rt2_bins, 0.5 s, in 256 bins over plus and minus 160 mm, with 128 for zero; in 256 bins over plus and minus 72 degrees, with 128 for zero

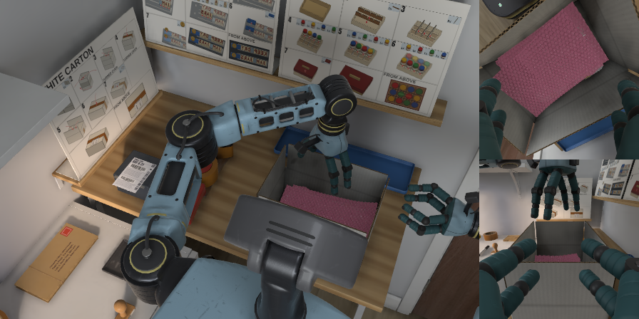R 573 -81 1101, -11 99 0, 99 11 0, 43, tips 19 -30 131, 19 30 131, -19 30 131, -19 -30 131. L 550 125 1128, 1 1 -100, 48 88 1, 112, tips 18 66 131, 19 -66 131, -19 -66 131, -19 66 131. Base. Camera -207 -102 1993, 58 35 -74, 51 -86 -1

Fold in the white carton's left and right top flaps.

0 126 145 105 112 126 127 201 128 136 128 128 120 128 128 120 128 128 135 128 134 176 117 113 134 163 0 128 128 128 128 128 128 128 128 128 128 128 128 128 128 128
